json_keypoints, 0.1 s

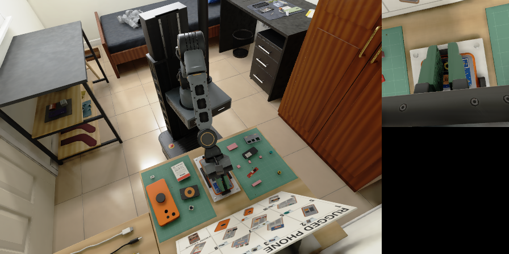R 607 -189 43, 73 -11 -67, -16 -99 -1, 11. Base. Camera 825 -392 749, -58 27 -77, 51 86 -8
{"arm": {"points": [518.8, -175.0, 123.4, 609.4, -173.4, 43.3, 604.4, -203.8, 43.0]}, "base": [0.0, 0.0, 0.000]}

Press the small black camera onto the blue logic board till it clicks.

{"arm": {"points": [518.3, -174.3, 123.0, 608.0, -178.4, 42.8, 604.8, -198.2, 42.7]}, "base": [0.2, 0.0, 0.000]}
